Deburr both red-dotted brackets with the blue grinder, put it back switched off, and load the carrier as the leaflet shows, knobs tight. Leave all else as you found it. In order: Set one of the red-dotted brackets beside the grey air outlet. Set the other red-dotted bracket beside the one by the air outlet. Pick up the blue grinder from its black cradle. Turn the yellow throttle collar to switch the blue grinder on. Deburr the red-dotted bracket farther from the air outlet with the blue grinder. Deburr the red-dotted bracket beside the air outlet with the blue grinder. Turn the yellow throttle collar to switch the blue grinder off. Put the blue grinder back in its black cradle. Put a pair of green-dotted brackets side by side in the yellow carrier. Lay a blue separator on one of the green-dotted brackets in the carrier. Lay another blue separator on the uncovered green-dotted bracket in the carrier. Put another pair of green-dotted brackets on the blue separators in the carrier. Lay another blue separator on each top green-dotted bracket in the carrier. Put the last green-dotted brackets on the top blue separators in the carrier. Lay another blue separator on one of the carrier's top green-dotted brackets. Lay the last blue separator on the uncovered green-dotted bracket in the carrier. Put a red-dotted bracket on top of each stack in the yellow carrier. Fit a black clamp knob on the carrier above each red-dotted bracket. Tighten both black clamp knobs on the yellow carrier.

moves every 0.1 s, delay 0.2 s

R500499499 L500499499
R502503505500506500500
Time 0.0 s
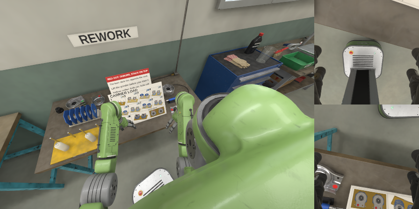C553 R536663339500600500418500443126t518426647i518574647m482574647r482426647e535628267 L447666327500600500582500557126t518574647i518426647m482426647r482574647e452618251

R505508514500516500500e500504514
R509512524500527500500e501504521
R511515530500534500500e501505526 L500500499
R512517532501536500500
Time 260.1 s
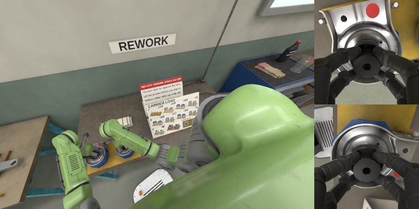C552 R446679309500600500454500589017t519484646i518517645m482515645r482485646e515639282 L401679295500600501600500508015t519516646i518485646m482485645r482516646e445615231

R501500499500498500500t500501500i500499500m500499500r500502500 L500500498500498500500t500499500i500501500m500501500r500499500
R501500499500496500500t500499500i500501500m500501500r500499500 L500500498500496500500t500501500i500499500m500499500r500501500
R500500499500492500500t500499500i500501500m500501500r500499500 L501501499499492500500t500501500i500499500m500499500r500501500
R500500499500481500500t500498500i500501500m500501500r500499500 L501501499499481500500t500501499i500498499m500498499r500501499
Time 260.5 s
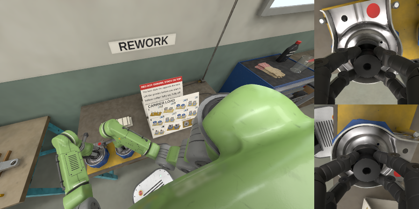C552 R446679309500600500452500588020t519482646i518519646m482517646r482483646e515638282 L400679295500600501599499511019t519518647i518483647m482483646r482518646e445615231

R500500499500461500500t500497500i500502500m500502500r500498500 L501500499500461500500t500502500i500498500m500498500r500502500
R500500499500446500500t500491500i500508500m500510500r500490500 L500500499500446500500t499508499i500491500m500491500r500508500
R500500499500440500500t499488500i500511500m500513500r500488499 L500500499500440500500t499511500i500487500m500488501r500512500
R501500499500439500500t499493500i500507500r500488499 L501500499500439500500t499510500i500486500m500492501r500511500
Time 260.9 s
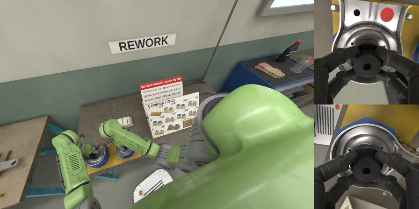C552 R446679309500600500416500554028t519478646i518522646m482521646r482479646e515638281 L401679294500600500582499557026t519522646i518480646m482479646r482522646e445617231

R501499499500439500500m500504500r500495500 L501499500500439500500t500503500i500493500r500506500
R501499499500439500500t500501500r500500501 L501499500500439500500i500500501r500501500e500504501
R501500500500439500500m500499501 L501499499500438500500i500503500r500498500
R501499500500439500500 L501499499500439500500
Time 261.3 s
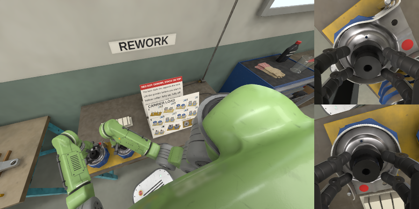C552 R446679309500600500405500469042t518470646i518529646m482530646r482469646e516636281 L401679294500600501508499600046t518530646i518468646m482471647r482531646e445620231

R501499500500439500500 L501499500500439500500r500499501
R501500499500439500500 L501499500500439500500
R501500499500439500500 L501500499500439500500
R501499499500439500500 L501499500500439499500
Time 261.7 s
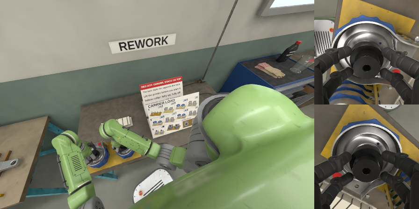C552 R446679309500600500464500407042t518471646i518529646m482529647r482471647e516634281 L401679294500600501428499569043t518530646i518471646m482471647r482530647e445623231

R501499500500439500500 L501499500500439499500
R501499500500439500500 L501499500500439500500
R501499499500440500500 L501500499500440500500
R501500499501439500500 L501500499500439500500
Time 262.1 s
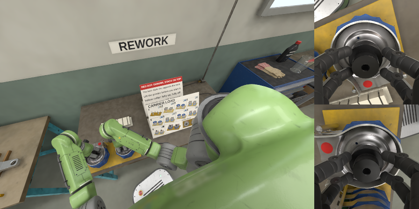C552 R446679309500600500550500413042t518471646i518529646m482529647r482471647e516632281 L401679294500600501401500488043t518530646i518471646m482471647r482530647e445626231

R501500500500439500500 L501499499500439499500
R501499500500439500500 L501499500500439499500
R501499499500439501500 L500500500500439500500
R501500499500439500500 L501500500500439500500
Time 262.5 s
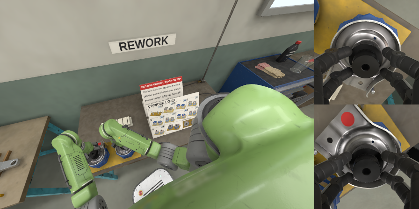C552 R446679309500600500599500483042t518471646i518529646m482529647r482471647e517629281 L401679294500600501447501415043t518530646i518471646m482471647r482530647e444630232

R501500499500439500500 L501499499500439500500
R501499500500439500500 L501499499500439499500
R501499500500440500500 L501499499500439500500
R501499500500440500500 L501499499500440500500
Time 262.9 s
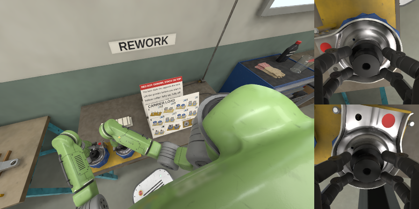C552 R446679309500600500575500566042t518471646i518529646m482529647r482471647e517626281 L401679294500600500532500405043t518530646i518471646m482471647r482530647e444633232

R501500499500439500500 L501499500500439500500
R501499499500450500500 L501500499500450500500
R501499499500473500500 L501499500500473500500
hold
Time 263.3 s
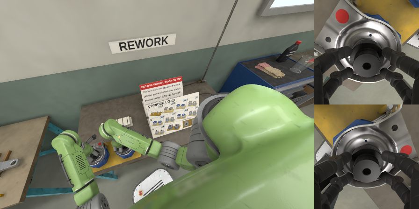C552 R446679309500600500503500600042t518471646i518529646m482529647r482471647e518624280 L401679294500600500592500460043t518530646i518471646m482471647r482530647e444635233

hold
L501500499
Rt500504501i500496501m500494500r500505500 Lt500496500i500504500m500505500r500494500
R501500500500501500500t500510501i500490501m500489500r500511500 L501499499501502500500t500490500i500510500m500511500r500489500
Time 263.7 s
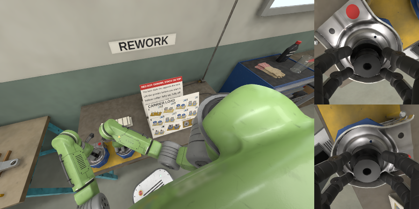C552 R446679309500600500496500600042t518471646i518529646m482529647r482471647e517623280 L401679294500600500594500466043t518530646i518471646m482471647r482530647e443635233

R501500500500504500500t500512500i500488500m500487500r500512500 L501499499501504500500t500489500i500511500m500512500r500487500
R501500499500508501500t500503499i500497499m500497499r500503499 L501499499500507500500t500489500i500511500m500507500r500494499
R501501499500519501500t500502498i500493497m500491497r500509497 L501500500500519500500t500499499i500506498m500506498r500492497e500494500
R501501499500539500500m500491496 L500501500500539500500t500497498i500506497m500510496r500489496
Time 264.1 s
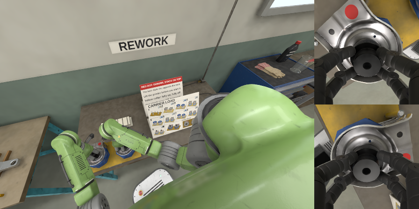C552 R446679309500600501501499600023t518481647i518520647m482523648r482477648e517624281 L401679294500600501592500461025t519520647i518480647m482478648r482523648e443635233

R501500500500555500500t500508498i500490497m500488497r500511497 L500501500500555501500t500492497i500511496m500514496r500487496
R501499499500561500500t500508498i500490497m500488497r500511497 L501500499500561501500t500491498i500512497r500489497
R501499499500561500500t500508498i500490497m500488496r500512496 L501499499500561500500t500491498i500512497r500489497
R500499499500561501500t500509497i500488496m500487495r500512496 L501500499500561500500t499491497i500513496m500511496r500488496
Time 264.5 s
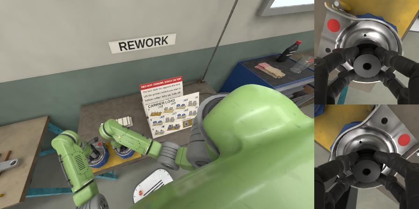C553 R446679309500600500565500576020t518482646i518518645m482518646r482482646e517626280 L401679294500600501546501411021t519518646i518482646m482485646r482516646e444632232

R501499499500561501500t500510497i500487496m500486495r500513496 L501500499500561501500t499491497i500516495m500513495r500487496
R501499499500561500500i500486495m500484494r500514495 L501500499500561501500t499490496i500517494m500515494r500486495
R500499499500561500500t499511496i500485495m500483494r500515494 L501500499500561500500t499489496i500518493m500516493r500485494
R500499499500561500500t499512495i500484494m500483493r500517493 L501500498500561500500i500519492m500517493r500484493
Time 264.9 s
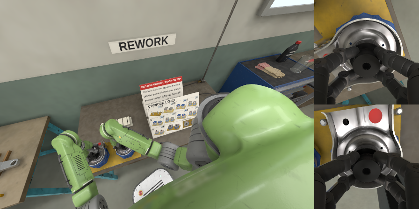C553 R446679309500600500600500509019t519483646i518517645m482517646r482483646e517628280 L401679294500600501471501404020t519517646i518482646m482484646r482515646e444631232

R501499499500561500500t499513495i500482493m500481492r500518493 L501500498500561501500t499488495i500520491m500519492r500483492
R501499499500562500500i500481492m500480491r500519492 L501500498500561501500t500487495i500521491m500520491r500482492e501490499
R501499499500561500500t499514494i500480492m500479491r500520492 L501500498500561501500t500486494i500522490m500521490r500481491
R501499499500561500500t499515494i500479491m500478490r500521491 L500500497500561501500i500523490m500522490r500479491
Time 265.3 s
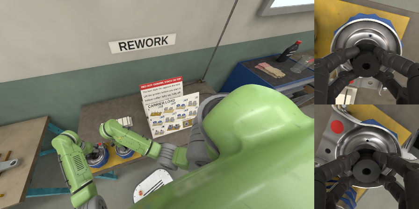C553 R446679309500600500562500421017t519483646i518517645m482517646r482483646e517632280 L401680294500600501404500472019t519517646i518482646m482485646r482514646e444627231

R501499499500561500500t499516493i500478490m500476489r500522490 L500500497500561501500t499485493i500525489m500523489r500478489
R501499499500561500500 L500500497500561501500
R501499499500562500500 L499500497500561501500
R501499499500562500500 L499500497500561501500
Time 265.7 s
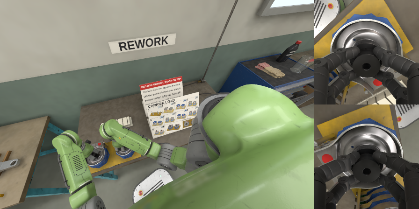C553 R446680309500600500479500402017t519483646i518516645m482517646r482484645e516634280 L401680294500600501418500557018t519516646i518482646m482485646r482514645e445624230

R501499499500561500500 L499499498500561501500
R501499499500561500500 L499499498500561501500
R501499499500561500500 L498499498500560500500
R501499499500561500500 L498499498500560500500e499489500
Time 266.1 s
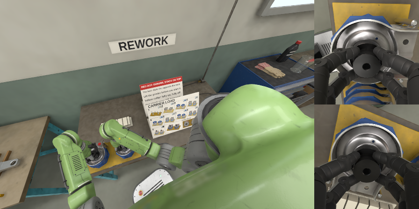C553 R446680309500600500411500455017t519483646i518516645m482517646r482484645e515636281 L401680294500600500492500600018t519517646i518483646m482485645r482515645e445621231

R500499499500561500500 L498499499501561501500
R501499499500561500500 L499499499501561501500
R501499499500561500500 L499499499500561500500
R500499499500561501500 L499499499500561500500
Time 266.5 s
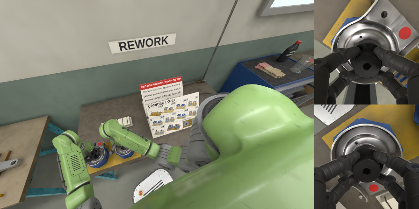C552 R446679309500600500409500541017t519484646i518517645m482517646r482484645e515638281 L401680294500600500571500570018t519517646i518483646m482486645r482515645e445617230

R501499499500550501500 L499499500500550501500i501523490r501476489
R501499499500527500500 L500499500500527501500
hold
R500499499500501500500t499514494i501480492m501478491r501520492 L500499500501501500500t499486495i501521492m501519492r501479491
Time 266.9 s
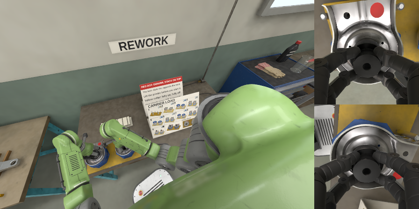C552 R446680309500600500453500588017t519483646i518517645m482517646r482484645e515639281 L401680294500600500599500512018t519517646i518483646m482486645r482515645e445615231

Rt499511495i501485494m501483493r501515494 Lt499485494i501522490m501521490r501477489
Rt499512495i501484493m501482492r501516493 Lt499484494i501523490m501522490r501476489
Rt500507498i500491497m500489497r500509497 L500499500500499500500t499491497i500514495m500513495r500486495
R501499499500498500500t500501500i500499500m500499500r500501500 L500499500500498500500t500499500i500501500m500501500r500499500
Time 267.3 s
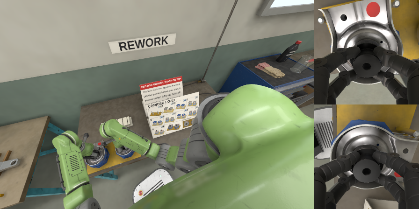C552 R446680309500600500455500589017t519483646i518517645m482517646r482484646e515639282 L401680294500600501600500509018t519517646i518483646m482486645r482515645e445615231

R501499499500496500500t500499500i500501500m500501500r500499500 L500499500500495500500t500501500i500499500m500499500r500501500
R500499499500492500500t500499500 L500499500500492500500t500501500i500499500m500499500r500501500
R500499499500481500500t500498499i500501499m500501499r500499499 L500499500500481500500t500501499i500498499m500498499r500501499
R501499499500461500500t500497500i500501500m500502500r500498500 L500499500500461500500t500502500i500498500m500498500r500502500
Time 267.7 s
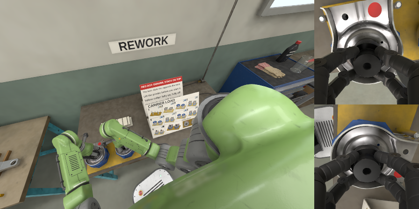C552 R446679309500600500450500586021t519482646i518519646m482519646r482481646e515639282 L401679294500600500599500515023t519520647i518481646m482484646r482517646e445615231

R501499500500446500500t500492500i500508500m500509500r500491500 L501499500500445500500t499508500i500491500m500490500r500510500
R501500500500440500500t499492500i500509500m500511500r500490500 L501499500500440500500t499511500i500490501m500489501r500513501
R501500499500439500500t499494500i500507500m500508500r500493500 L500499500500439500500t499507500i500493501r500512500
R501500499500439500500m500503500 L501500499500439500500t500501500i500497500r500504500
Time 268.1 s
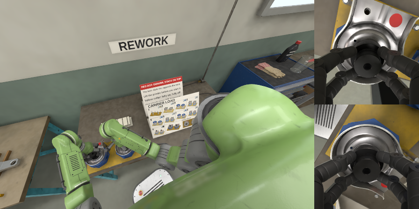C552 R446679309500600500406500535035t519474646i518525646m482526646r482474646e515638282 L401679295500600500567500574038t519528646i518474646m482476646r482526646e445618231

R501499500500438500500t500498501i500501501 L501499499500439500500e500505500
R501499500500439500500i500501501 L502499499500439500500t500499500r500498500
R501500499500439500500 L501499499500439500500
R501500499500439500500 L501500500500439500500
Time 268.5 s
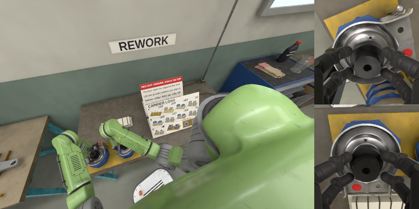C552 R446679309500600500414500449042t518471647i518529647m482530646r482471646e515636281 L401679294500600501485499599042t519529646i518471646m482472646r482530646e445621231

R501499499500439500500 L501499500500439500500
R501499500501439500500 L501499500500439500500
R501500500500439500500 L501499500500439499500
R501500499500439500500 L501500499500439499500
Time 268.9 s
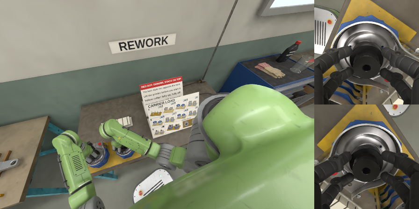C552 R446679309500600500474500403042t518471647i518529647m482530646r482471646e516635281 L401679294500600500420499560042t518529646i518471646m482472646r482529646e445623231

R501499499500439500500 L500499499500440500500
R501499500500439500500 L501499499500440500500
R501499499500439500500 L501499500500439500500
R501499499500439501500 L501500500500439500500
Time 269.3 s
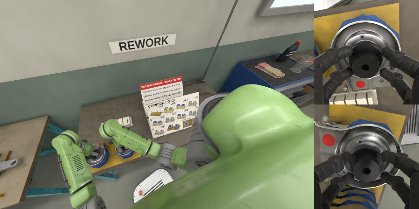C552 R446679309500600500558500419042t518471647i518529647m482530646r482471646e516633281 L401679294500600500403500477042t518529646i518471646m482472646r482529646e445627231

R501499499500439501500 L501500500500439500500
R501500500500439500500 L501500499500439499500
R501500500500439500500 L501499499500439499500
R501499500500439500500 L501499499500439500500
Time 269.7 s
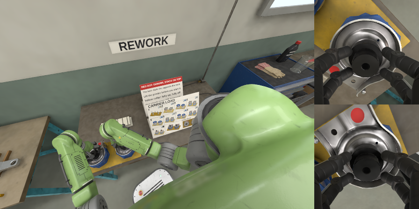C552 R446679309500600500600500505042t518471647i518529647m482530646r482471646e517629281 L401680294500600500467500406042t518529646i518471646m482472646r482529646e444631232

R501499499500439500500 L501499499500440500500e500503500
R501500499500439500500 L501499500500439500500
R501500499500439500500 L501499499500439500500
R501499500500439501500 L501499500500439500500
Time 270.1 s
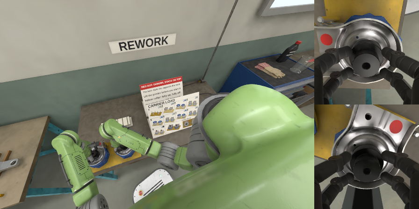C552 R446680309500600500559500580042t518471647i518529647m482530646r482471646e517626281 L401680294500600500552500414042t518529646i518471646m482472646r482529646e444633232

R501499500500450501500 L501500499500451500500
R501499500500473500500 L501500499500474500500
L501499499501492500500
hold
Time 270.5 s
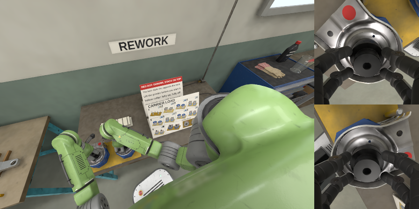C552 R446680309500600500496500600042t518471647i518529647m482530646r482471646e518624280 L401680294500600500594500465042t518529646i518471646m482472646r482529646e444635233

hold
R501499499500502500500t500505500i500495500m500495501r500504501 L501500500500501500500t500495500i500505500m500505500r500495500
R501500499500503500500t500511500i500489500m500490501r500509501 L501500500500503500500t500490500i500510500m500510500r500490500
R501500499500506500500t500512500i500488500m500488500r500511500 L501499500500506500500t500488500i500512500m500512500r500488500
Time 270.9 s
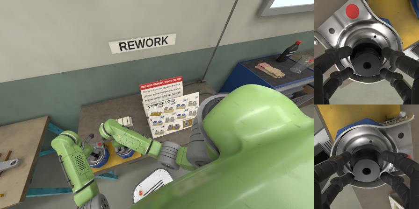C552 R446679309500600500496500600040t518472647i518528647m482529647r482472646e517624281 L401680294500600501594500466040t518528646i518472646m482472647r482528646e444635232

R501499500500512501500t500503499i500498499m500497499r500503499 L501499499500513500500t500495500i500505500m500504500r500495500
R501500499500531500500t500503498i500494497m500491496r500506497 L500500499500531501500t500497498i500505498m500506497r500492497
R501500499500550500500t500504498i500493497m500492497r500507498 L500500499500549501500t500497498i500506497m500505497r500492497
R500500499500559500500t500508497i500490497m500490497r500510497 L500500500500559501500i500507496m500506497r500491496
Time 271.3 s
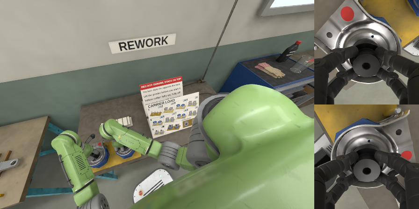C552 R446679309500600500519500598024t518480646i518520646m482520646r482481646e517625280 L401679294500600501583500445024t518520647i518480647m482481646r482523647e444634232

R500500499500561500500t500508498i500491498m500490498r500509498 L501499499500561500500t500491497i500512496m500509498r500490497
R501499499500561500500i500490497m500489497r500510497 L501499499500561500500t500490497i500513496m500509498
R501499499501561500500t500507498i500488496m500488496r500511496 L501499499500561501500t500490497i500515496m500510497r500490497e501490499
R501500499501561500500t500508497i500487495m500487495r500512495 L501499499500561501500t499490497i500517495m500512496r500490497
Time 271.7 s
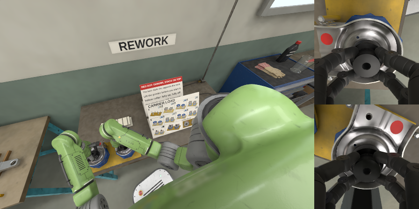C553 R446679309500600500587500549018t519483646i518518645m482517646r482483645e517628280 L401680294500600500512500401022t519518646i518480646m482484645r482515644e444632232

R501500499500561501500t500509497i500486495m500486495r500514495 L501499499500561500500t499489496i500518493m500513495r500489496
R501499499500561501500t500510496i500485494m500485494r500515494 L501499499500561500500t499489496i500520493m500514495r500488496
R501499499500562500500t499511496i500484494m500484494r500516494 L501499498500561501500t500488495i500521492m500515494r500487495
R501500499500562500500t499512495i500483493m500483493r500517493 L501499498500561501500t499487495i500522491m500516494r500486495
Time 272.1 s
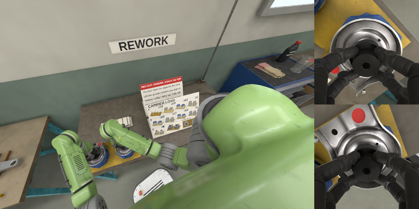C553 R446680309500600500593500463017t519484646i518517645m482516645r482484645e517631280 L401680294500600501431501428021t519518646i518481646m482484645r482514645e444628231

R501500499500562500500i500482493m500481492r500519492 L501499498500561501500t499486495i500523491m500518493r500485494
R501499499500561500500t500513494i500480492m500480491r500520491 L501499497500561501500t499485494i500524490m500519492r500484493
R501499499500561500500t500514494i500480491m500479490r500521490 L500499497500561501500t499484493i500525489m500520491r500483492
R501500499500561500500i500479491m500478490r500522490 L500499497500561500500t499483493i500526488r500481491
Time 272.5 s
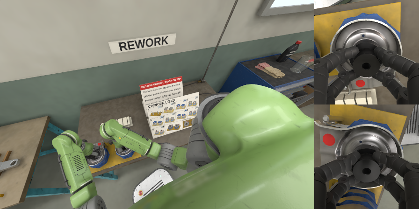C553 R446680309500600500530500405016t519484645i518516645m482516645r482484645e516633280 L401680294500600501400500508020t519517646i518481646m482485645r482514645e445626231

R501499499500561500500 L500499497500561500500
R501499499500561500500 L499499497500561501500
R501499499500561500500 L499499497500561501500e500489500
R501499499500562500500 L499499498500561501500
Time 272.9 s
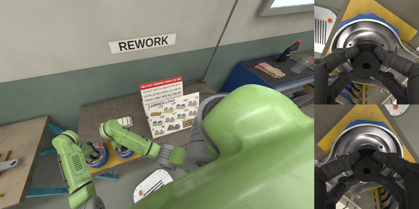C553 R446680309500600500454500411016t519484645i518516645m482516645r482484645e516635280 L401680294501600500435500576020t519517646i518482646m482485645r482514645e445624231

R501499499500561500500 L498499498500560501500
R501499499500561500500 L498499498500561501500
R501499499500561500500 L498499498501561501500
R501499499500561500500 L498499499501561501500
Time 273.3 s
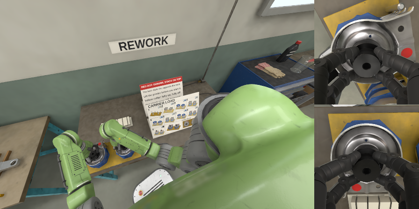C553 R446680309500600500400500490016t519485645i518516645m482516645r482484645e515637281 L401680294500600500528500596020t519518646i518482646m482485645r482514645e445619231

R501499499500562500500 L498499499500561501500
R500499499500562501500 L499499499500561501500
R500499499500557501500 L499499499500557500500
R501499499500537500500 L499499500500537500500
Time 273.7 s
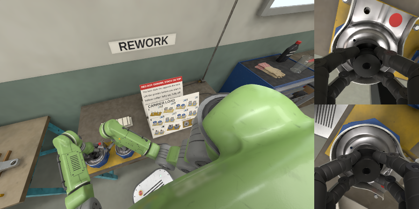C552 R446680309500600500430500571016t519485645i518516645m482516645r482484645e515639281 L401680294500600500592500540020t519518646i518482646m482486645r482514645e445616230

hold
Rt499511495i501483493m501482492r501518492 Lm501518492
R500499499500500500500t499509497i501485495m501484494r501516494 L500499500500500501500
Rt499511496i501482493m501482492r501518492
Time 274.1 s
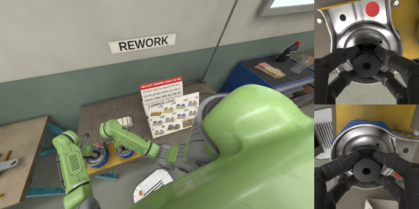C552 R446680309500600500456500590016t519485645i518516645m482516645r482484645e515639282 L401680294501600500600499508020t519518646i518482646m482486645r482514645e445615231

Rt499508497i501486495m501485494r501515494
Rt499507497i501489496m501488495r501512495 Lt499487495i501519492m501514495r501485494
R500499499500499500500t500502499i500496499m500496499r500504499 L499499500500498500500t500496498i500507498m500505498r500495498
R500499499500497500500t500499500i500501500m500501500r500499500 L499499500500497500500t500501500i500499500m500499500r500501500
R500500499500494500500t500499500i500501500m500501500r500499500 L500499500501493500500t500501500m500499500r500501500
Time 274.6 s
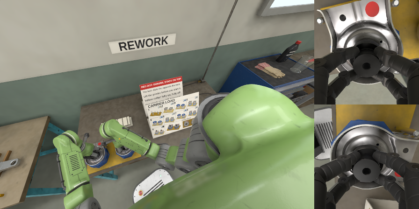C552 R446680309500600500456500590016t519484646i518517646m482516645r482484645e514639282 L401680294500600500600500507020t519518646i518482646m482485645r482514645e445615231

R500500499500488500500t500498500i500501500m500501500r500499500 L500499501501487500500t500501500i500498500m500498500r500501500
R500500499500469500500t500498500i500502500m500502500r500498500 L500500501500469500500t500501500i500498500m500498500r500501500
R500500499500451500500t500494500i500506500m500506500r500495500 L500499501500450500500t500505500i500494500m500493500r500507500
R500500499500442500500t500490500i500510500m500511500r500489500 L500499501500440500500t499509500i500492501m500487501r500513501e500505501
